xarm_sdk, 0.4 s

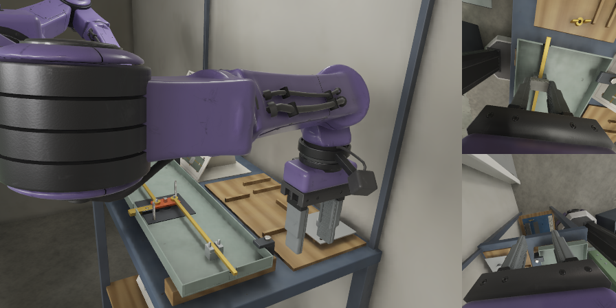R 440 -433 174, 0 0 -100, -100 0 0, 51. L 333 181 86, -1 0 -100, 100 0 -1, 35. Base. Camera 92 -778 483, 47 80 -36, 87 -49 5
right.set_servo_cartesian([440.1, -433.3, 173.8, -180.0, 0.1, -90.1])
right.set_gripper_position(458)
left.set_servo_cartesian([333.1, 181.5, 86.2, -179.6, -0.2, 90.0])
left.set_gripper_position(318)
base.move(0.0, 0.0, 0.0)

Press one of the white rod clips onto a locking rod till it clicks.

left.set_servo_cartesian([333.2, 181.3, 73.6, -179.6, -0.2, 90.1])
left.set_gripper_position(230)
